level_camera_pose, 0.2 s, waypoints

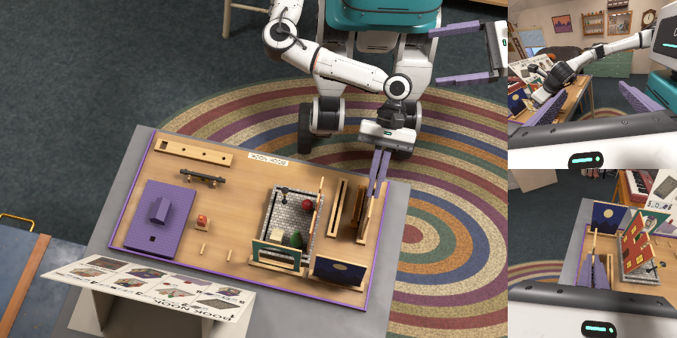R 260 1416 698, -19 67 -72, -97 0 26, 4. L 413 1254 978, -98 21 1, -1 -7 100, 128. Base. Camera 1550, -2 88 48, 100 2 0
R565854425481567428403500526004 L603814494402521501499493600128 B500500500

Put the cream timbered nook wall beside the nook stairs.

R565854425481567428403500526000
